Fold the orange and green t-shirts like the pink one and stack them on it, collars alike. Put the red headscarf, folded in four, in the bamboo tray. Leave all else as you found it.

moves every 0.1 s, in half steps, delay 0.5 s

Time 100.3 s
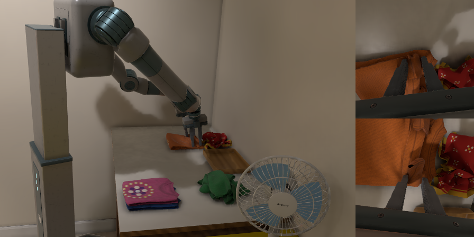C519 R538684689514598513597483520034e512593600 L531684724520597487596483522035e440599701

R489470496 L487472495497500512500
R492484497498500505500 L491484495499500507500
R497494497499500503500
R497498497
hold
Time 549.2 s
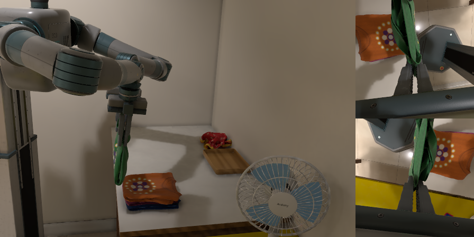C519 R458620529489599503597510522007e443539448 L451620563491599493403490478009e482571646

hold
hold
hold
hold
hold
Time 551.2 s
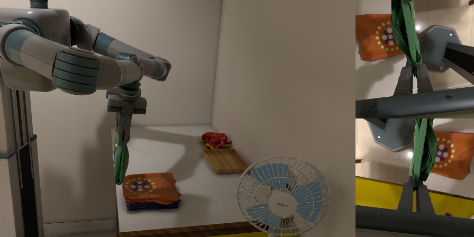C519 R458620530489599503597510523007e443539448 L451620563491599492403490478009e482571646

R508516512498502505500 L509518511498504505500
R513524514499502507500 L516526515499504507500
R517526514497502508500 L520526515498502510500
R519526513499502507500 L522526514498502510500
R519526513497502508500 L522526514497502508500
R521524512500502509500 L522526514497502508500
R521526512498502510500 L523526512497502508500
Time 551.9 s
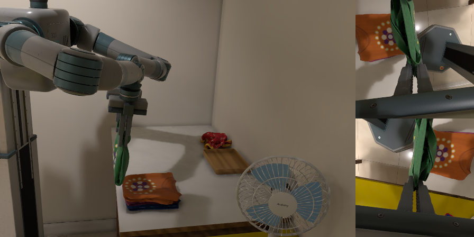C519 R459622530487599502597512522007e445540450 L452622564489599492403488479009e481573649

R525526511498502510500 L525526511498502510500
R525526511497500508500 L526526510498502510500
R526526510498500510500 L528526509498500510500
R528526509498500510500 L528526509498500510500
R532526507498500510500 L531526510498500510500
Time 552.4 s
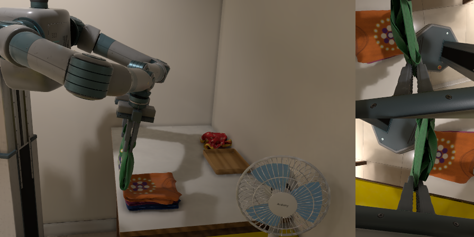C519 R464628533480598501596519521007e450544455 L457628566482598491404481481009e480576656

R535524508498500510500 L535526508496500511500
R535526508498500510500 L535526510496500511500
R533526509498500510500 L533528509496500511500
R532528507498500510500 L530528508498500510500
R530526508498500510500 L529528506498500510500
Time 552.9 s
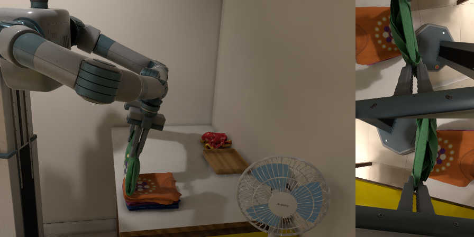C519 R470635535472596500594527520007e454548461 L463635568475596490405473481009e478578660

R527528507498500510500 L527526507498500510500
R526528508497500508500e523518545 L525528506498500510500
R525528506497500508500e523516547 L523528507498502510500
R525528506497500508500 L525530506499502507500
R524530504499500507500 L525528506499500507500
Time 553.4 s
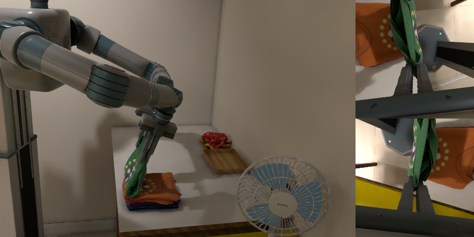C519 R478641536464593498591535520007e459553469 L471641570467593488408465482009e476581661

R522530505498500505500 L525530506498500505500
R523530507498500505500 L525530506498500505500
R523530507498500505500 L523530507498500505500
R523530507 L522530505498500505500
R521528503499500503500 L520528504
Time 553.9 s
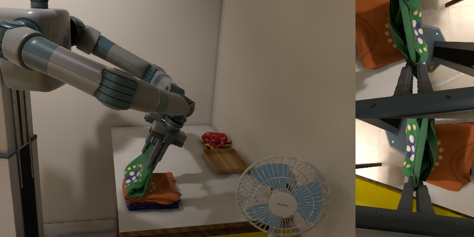C519 R484648538458591497589542519007e463557478 L477648571460591487411458483009e475583660

R512518503 L512520503499500503500
R504508500498500501500
hold
hold
R498498501
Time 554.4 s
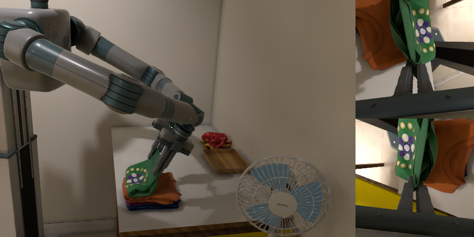C519 R489654539454589496587546519007e465561485 L482654572456589486413454484009e475585658

hold
hold
hold
hold
hold
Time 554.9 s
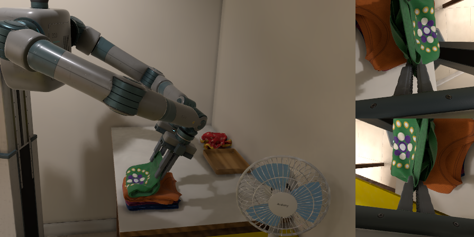C519 R491657539453588495586547518007e466563488 L484657572455588486413453484009e474586657

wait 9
R503506501501498502500 L503506501501500502500
R508514503499498503500 L508514503499500503500
R513522505500498504500 L512522503500500504500
R515522504 L513524505
R515522504499500503500 L513524505499500503500
R514522502499500503500 L513522505499500503500
R513522505 L512522503499498503500
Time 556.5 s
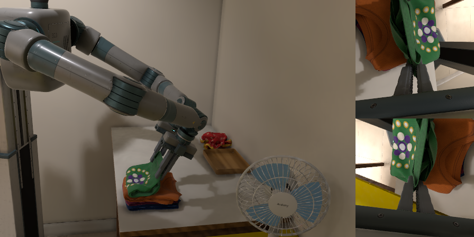C519 R492658539453588495586547519007e466564489 L485658573454588486414452484009e474587656

R513522505499498503500 L512522503499498503500
R515522504499498503500 L512522503
R512522503 L513522505499500503500
R508514503498500501500 L510514502
R503506501498500501500
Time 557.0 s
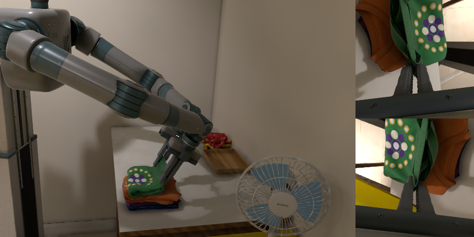C519 R496663540450586495584550519007e467568497 L488663573452586485415450484009e474588653

hold
hold
R496498500
hold
hold
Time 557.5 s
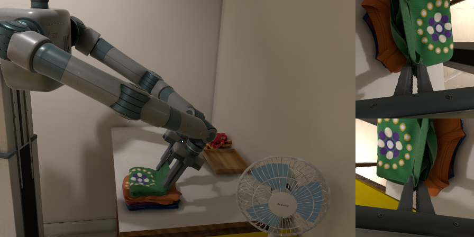C519 R499667541449586494584551519007e468572504 L491667574450585484416448484009e473589650

hold
L499498498
hold
hold
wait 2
R488480499501500497500 L487480500501500497500
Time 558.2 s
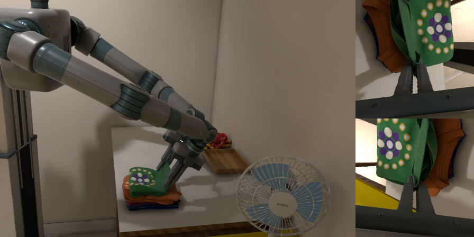C519 R498667541449586494583552519007e467572504 L491667574451586484416449484009e473589650

R478462495500500496500e500468456 L477462497
R468446493501500493500 L470448496502500495500
R464444492501502493500 L464446492501500493500e509480524
R462446493502502495500 L464446492501500493500
R462446493504502494500 L462448493501500493500
R459448492504500494500 L462448493501500493500
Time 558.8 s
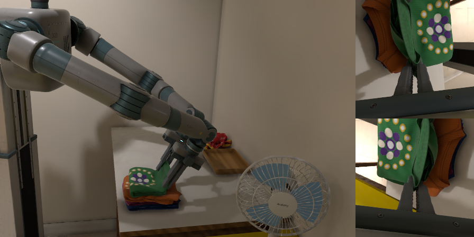C519 R498666541449586494584551520007e467572503 L491666573452586485415449483009e473589650

R459448492503500492500 L460450494501500493500
R456448491502502490500 L456448491503502492500
R452446491502502490500 L453446493502502490500
R449442490502502490500 L449442490501500488500
R445442490502500490500e477458445 L448442491503500488500
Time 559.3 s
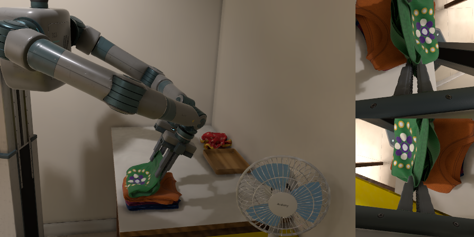C519 R490654539456590496587544520007e465561484 L483654572458590486412456482009e475585658

R443444491503500488500e476458447 L445444490503500488500
R445450490503500488500e472468449 L445450490503502488500
R448460491504502489500e473476455 L448460491501500488500
R453472493502502490500e473488460 L452472491502500490500
R457484493501502493500e480490470 L457484493503500492500
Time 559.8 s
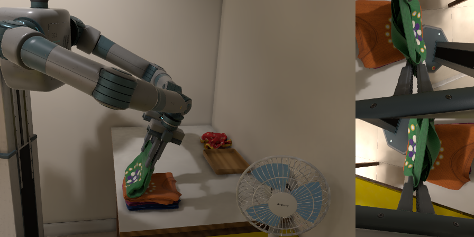C519 R480642536464593497591536520007e460553471 L473642570466593487409464482009e476581661

R462492493501500493500e479500474 L463492495501500493500
R464498494501500493500e480502476 L463498495501500493500
R465498496501500493500e481504478 L465498496501500493500
R467498495501500493500e485498482 L465498496
R470498496502500495500 L472498495502500495500
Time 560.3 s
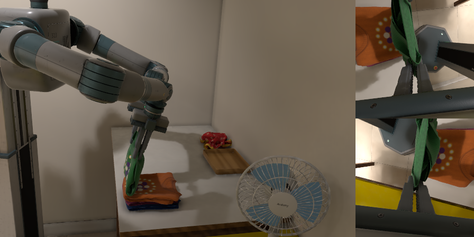C519 R469634534472596500594527520007e454547460 L462634567474596489406473481009e478579659

R479496497 L477498497500500496500
R485498500501500497500 L484500499
R492502501500500500500 L492502501
R497506503 L499506503501500502500
R503512503498500505500 L504512505500500504500
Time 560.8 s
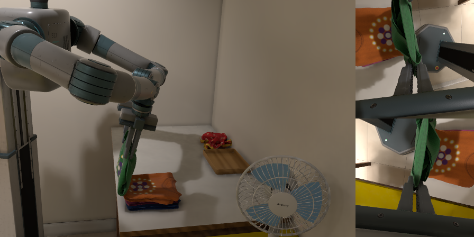C519 R462634533477597500595522520007e450547455 L455634566479597490405477481009e478580656

R508518503498500505500 L509518505499500507500
R511524504497500508500 L511524504497500508500
R513528505497500508500 L513528505497500508500
R514528507498500510500 L513530505497500508500
R516530506498500510500 L516530506498500510500
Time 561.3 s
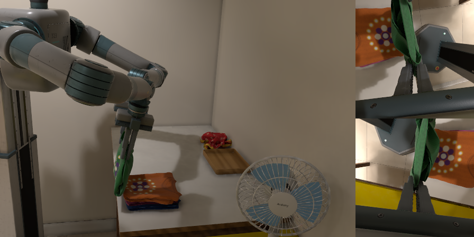C519 R460635532477597501595522520007e449547455 L454635566479597491404477481009e478581655

R518530505498500510500 L518530505498502510500
R520530504498500510500 L520530506498502510500
R523532507498500510500 L525532506496500511500
R527534507498500510500 L527534507496500511500
R530534508496500511500 L531534510496500511500
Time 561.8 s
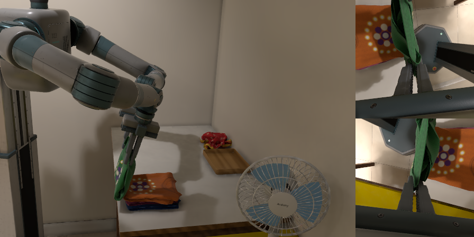C519 R464641533470595499593530520007e452551459 L457641566472595489406471481009e476584658

R533534509496500511500 L533534509498500510500
R531534510498500510500 L533534509498500510500
R532534507498500510500 L530534508498500510500e497504493
R529532506499500507500 L527532507498500510500
R527530507499500507500 L527530507499500507500
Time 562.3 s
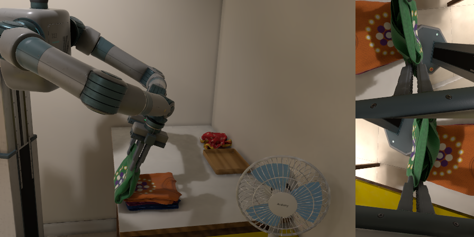C519 R469649534462592498590538519007e456557466 L463649567464592487409462483009e474587660

R527528507498500505500 L527530507499500507500
R527528507498500505500 L527528507498500505500
R527528507498500505500 L527528507498500505500
R527528505498500505500 L527526505498500505500
R527526505498498505500 L527526505498500505500
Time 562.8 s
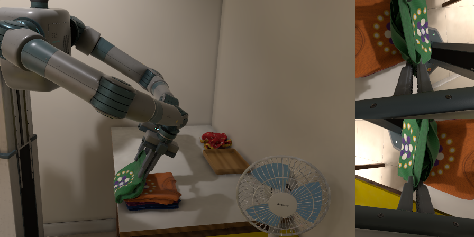C519 R477657536455589496587545519007e460562476 L470657569457589486412455483009e473589659

R527526505 L527526505
R526524508499500503500 L527526507499500503500
R525522506499500503500 L525522506499500503500
R515514504 L515514504
L505506502
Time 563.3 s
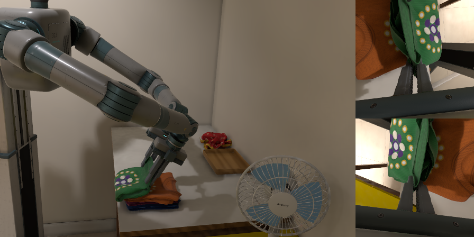C519 R483663537450587495585550518007e463567485 L476663570453587485415451484009e472590656

R500500500
hold
hold
L498498501501500502500
hold
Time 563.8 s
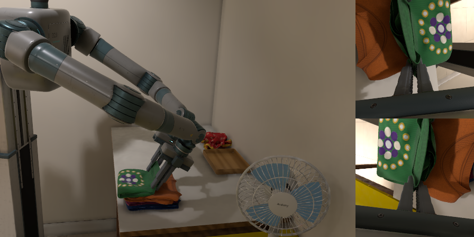C519 R488667538448585495584552519007e464571492 L481667571451586485416449485009e472591653

R500498500
L498498501
R500498500
hold
hold
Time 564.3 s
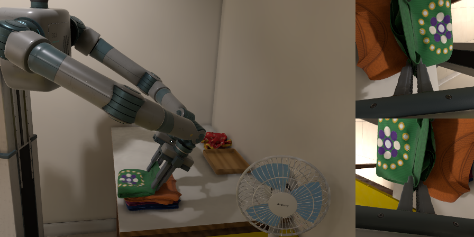C519 R488668538449586495584551519007e464571492 L481668571450586485416448484009e472591653

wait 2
R503498501 L503500503
R507500501 L508500503
R511500504 L512500503
R512500503 L512500503
R513498505e511498528 L512500503
R512498503 L512500503
R512498503 L512498503
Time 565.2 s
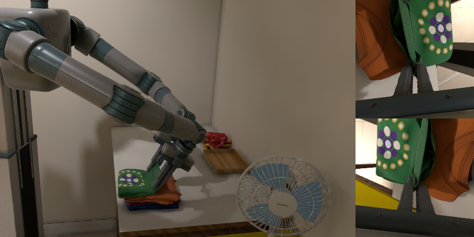C519 R489668538449586495584551519007e465571493 L482668571450586485416448484009e472591653

R512500503 L512498503
R511500504 L512498503
R511500504 L512500503
R511500504 L512500503
R512500503 L511500504
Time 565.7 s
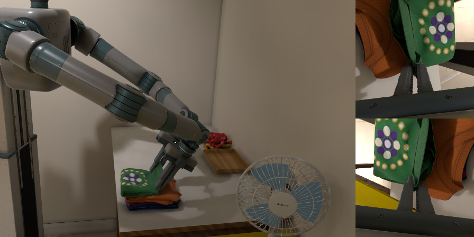C519 R492668539449586495584551519007e466571497 L485668572450585485416448484009e472590651

R512500503 L511500504500498500500
R512500501 L511500504
R507498501 L508498503
hold
hold
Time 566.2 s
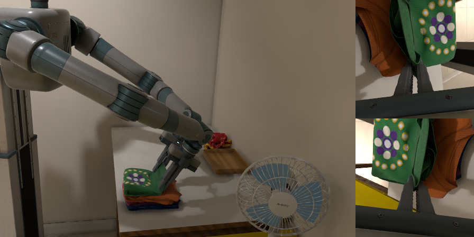C519 R495668539449586495584551519007e467571500 L488668572450585485416448484009e473590650

hold
hold
hold
hold
hold
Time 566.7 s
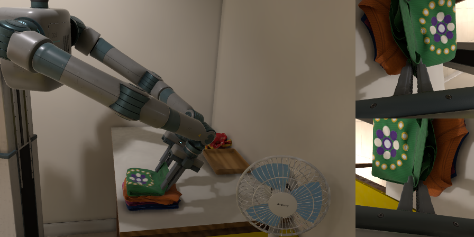C519 R497669540449586495584551519007e467572503 L490669573450585485416448484009e473589649

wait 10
R498496501500498500510 L500496500500500500510
R501494502500498500515 L501494502500500500513
R503492501 L503492501
R503490503498500501508 L503492503500500500508
R505490502 L505492502
R506490504500500500506 L507492501500500500506
R508492503 L508492503
R508492503 L510492502
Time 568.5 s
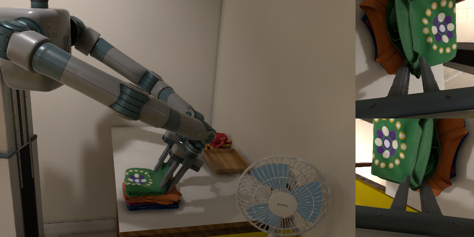C519 R498668540449586494584551520022e467571503 L490668573450585485416448484022e473589649

R510492502 L511492504
R512492503 L512492503499500498500
R515494504499500498500 L515492504501500497500
R518494505500502496500 L520494504500500496500
R522494505 L522494505502500495500
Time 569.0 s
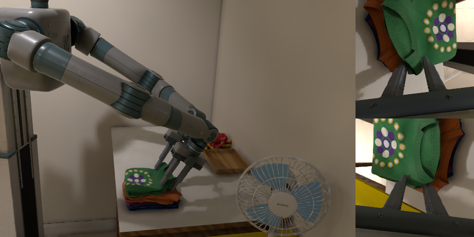C519 R500667540449586494583552519036e468571505 L493667574450585485416448484036e474588649

R524494504501500493500 L525494506502500495500
R525494506501500493500 L527494505501500493500
R525494506500500491500 L527494507501500493500
R527494505500500491500 L527494507500500491500
R527492505500500491500 L527494507502500490500
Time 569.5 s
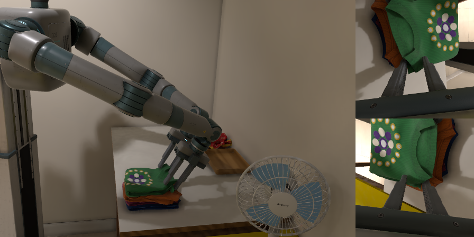C519 R504666541450586495584550519036e469571509 L497666575452586485415450483036e475587648

R525492506502500490500 L525492506502500490500
R522492505502500490500 L525492506502500490500
R520490504502500490500 L521490503502500490500e509484496
R517488503502500490500 L518490505502500490500e510484498
R515486504502500490500 L513486505502500490500
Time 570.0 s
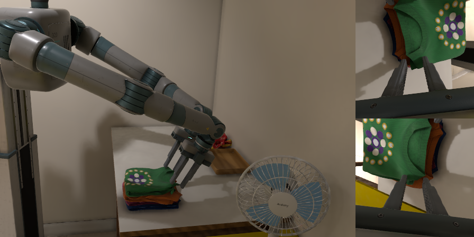C519 R510665543455589495587545519036e470570513 L503665576457589486413455483036e476584647

R512482503502500490500 L512484503502500490500
R510478502501500488500e504478480 L510476502501500488500
R508470503503500488500e504472470 L510470502501500488500
R508464503504500485500e501470460 L509464505502498486500
R507458501504502485500e501470458 L508460503502498486500
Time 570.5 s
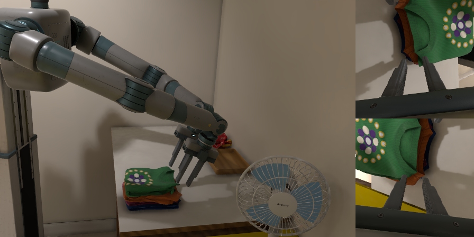C519 R515663544461592497590539520036e470568511 L508663577463592487410461482036e478581648

R507454501504502485500e498468457 L508456503504500485500
R505450502504500485500e500466461 L508452503504500485500
R503448503504500485500 L505448502503500483500
R503450503504500485500 L503450501503500483500
R500464500503500488500 L501464502
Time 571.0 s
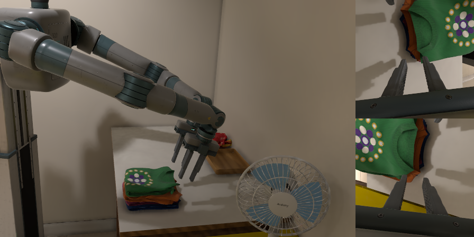C519 R518657544470595499593529521036e471561502 L511657577472595489406470481036e479578653

L498482501
hold
hold
R498498501
hold
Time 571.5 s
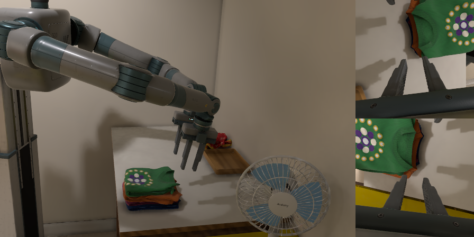C519 R520647545482598501596518521036e469553492 L513647578484598491403482481036e481572657

B502500506
B507499517
B512498530
B517497542
B521497553
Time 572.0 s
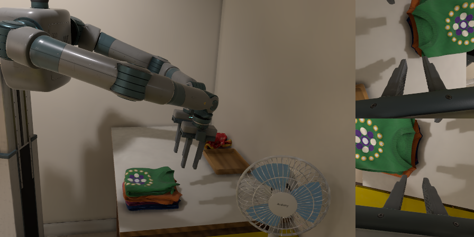C519 R520647544482598502596517521036e469553491 L513647578484598491404482481036e481572657

B526496562
B528496569
B530496575
B532496579
B533496581
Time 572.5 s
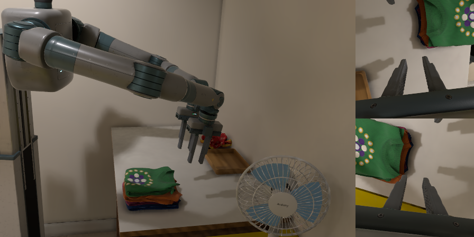C519 R530647562482598500593517532036e487553504 L519647594485598490407482469036e479572670

B532496580
B531496577
B529496573
B526497566
B522497557
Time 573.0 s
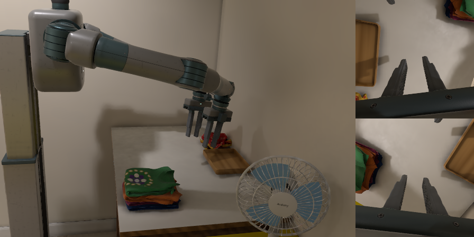C519 R546647607483598495581517556036e520553538 L527647635488598486418482445036e468572697

B519497547
B514498536
B509499523
B504499510
hold
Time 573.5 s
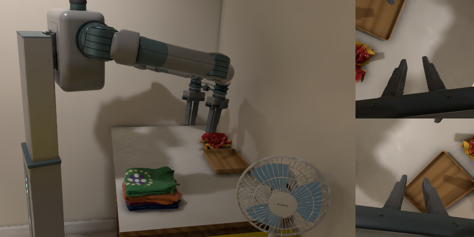C519 R550647651485598490564517575036e541553578 L524647673492598483435482427036e451572718

hold
hold
hold
hold
R494504507505508496500 L501504513502506495500
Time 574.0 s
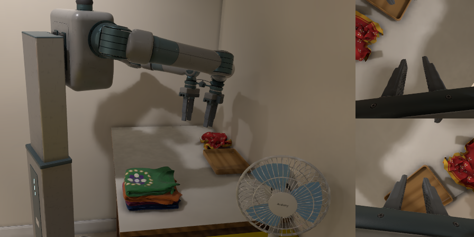C519 R548647664486598489559517579036e546553590 L521647684493598483440482422036e445572724

R491510513507514492500 L504510523507514490500
R487514519510520489500 L505514531509520487500
R486516522511522486500 L508516532510520484500
R486516522511522486500 L509516533509520485500
R488516521511522486500 L509518535509520485500
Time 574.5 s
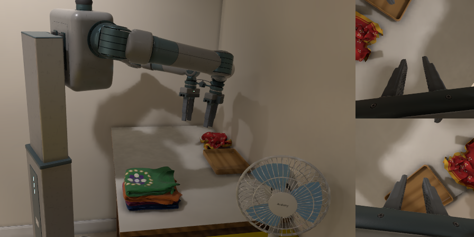C519 R548647664486599490559516579036e546553590 L522647684494598483439483422036e445572723

R488516521512520488500 L509516535509520485500
R488516521512520488500 L509516533510520484500
R486516522512522488500 L509516533510520484500
R487516524511522486500 L508516532509520485500
R488516521511522486500 L509516533509520485500
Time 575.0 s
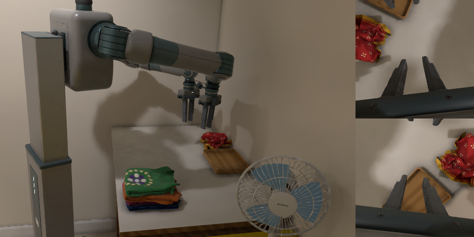C519 R546651669495600499572504569036e546554588 L524651692502599490427495432036e442572726

R488516523511520486500 L507516534509520485500
R488516521512522488500e492510512 L509516533510520484500
R486516522512522488500 L509516533510520484500
R488516521512522488500 L509516533509520485500
R488516521511520486500 L509516533509520485500
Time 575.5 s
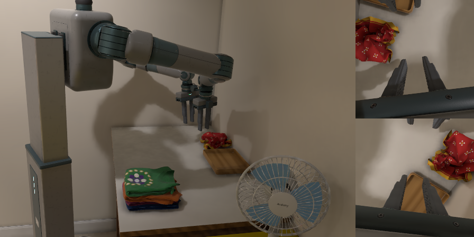C519 R544655674505600508582491556036e546557589 L526655699512599496418507444036e438573729

R488516521511520486500 L510516533509520485500
R486514522513520485500 L510516533510520484500
R488514521514522487500 L509516533510520484500
R488516521512522488500 L508516532509520485500
R488516521512522488500 L509514533509520485500
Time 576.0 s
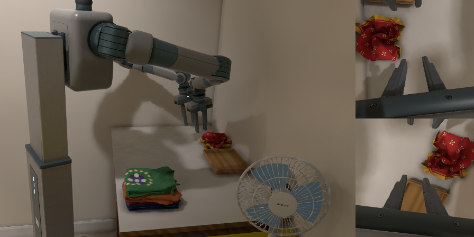C519 R541659679516598515589479541036e544559591 L528659707523597500412520458036e433575731

R489514520509520487500 L508514532509518485500
R492510512507514490500 L505510522
L501504508504506494500
hold
R498498496502500499500
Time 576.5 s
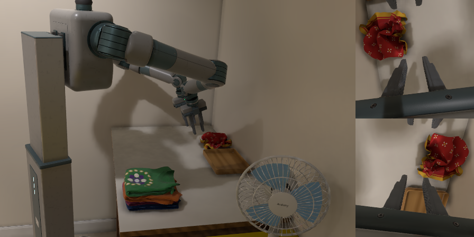C519 R539663684529594520592467523036e540565595 L530663714533594502409533474036e428577733

hold
hold
R504502498504514505500 L501508497499500503497
R507504497508526507500 L502518499
R511506495509538511500 L504524498499500503497
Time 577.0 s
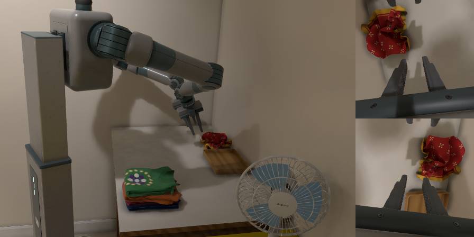C519 R538664686534592521591463517036e538567597 L531664717538592503410538480036e426578734

R511506495511540510500e495518494 L504524498499500503496
R509506496512540512500e495516498 L505522496498500505500
R507506497512540512500 L504522498
R509508496512540512500 L505522498500500504500
R509508496511540510500 L505522498499500503497
